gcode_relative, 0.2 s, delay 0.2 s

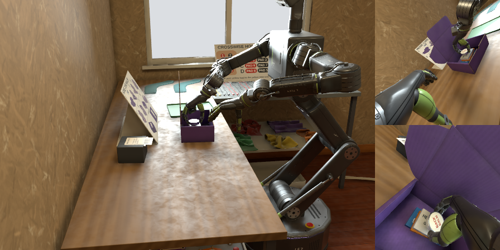R 519 54 826, 1 -1 -100, 100 -6 1, 47, tips 16 15 124, 24 76 125, 6 77 126, -10 43 56, -22 42 51. L 421 360 920, 21 -14 -97, -79 56 -25, 96, tips 15 13 123, 21 -105 124, 4 -106 125, -13 -107 121, -28 -104 102. Base. Camera 700 1738 1447, -8 -93 -36, -100 10 -2

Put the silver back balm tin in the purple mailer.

T1 G91 G1 X-0.3 Y0.0 Z-5.0 A0.0 B0.0 C0.0 S31.7
